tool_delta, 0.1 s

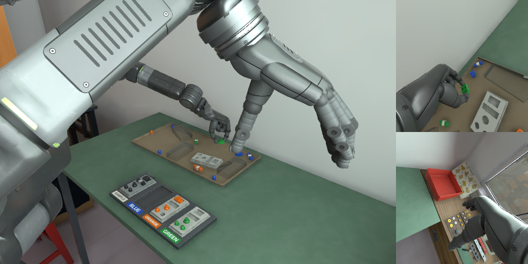R 100 189 333, 0 100 0, 99 0 -14, 96, tips 15 -12 123, 21 106 124, 4 106 125, -13 107 122, -28 104 102. L 69 580 1088, 3 100 0, -91 3 -42, 12, tips 15 -28 124, 16 -65 125, 6 -45 63, -10 -41 57, -21 -41 51. Base. Camera 661, -1 45 89, 100 3 0

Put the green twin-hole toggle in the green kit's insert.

R500500500 L521518500498503538488t502490498i501510497m500500499r500500500l500499499 B500500500
